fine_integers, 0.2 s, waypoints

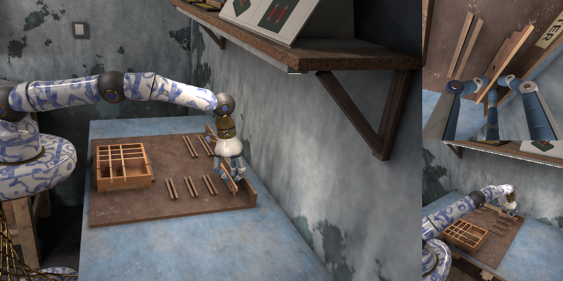R 731 -187 56, 17 -7 -98, 99 2 17, 20, tips 0 -18 146, 16 9 147, -16 9 147. Base. Camera 359 -1172 666, 26 87 -42, 96 -26 6
73084,-18650,5620,20862,21157,1095,2049,0,-1795,14643,1568,928,14687,-1609,927,14685,0,0,0

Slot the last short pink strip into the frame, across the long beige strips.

72984,-18683,5092,20857,21146,1104,1135,0,-1307,14642,1076,630,14685,-1115,632,14684,-1,-2,-1
